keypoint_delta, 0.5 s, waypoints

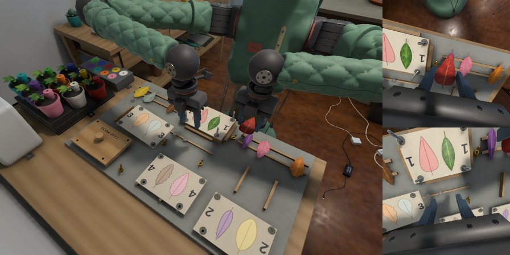R -5 488 451, 9 99 -5, 83 -10 -55, 46. L 187 496 448, 1 100 0, 83 -1 -56, 48. Camera 598, 0 75 66, 100 0 0

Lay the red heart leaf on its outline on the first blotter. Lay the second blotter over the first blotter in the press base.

R483502373519504486525487482 L406499564495501502503500497
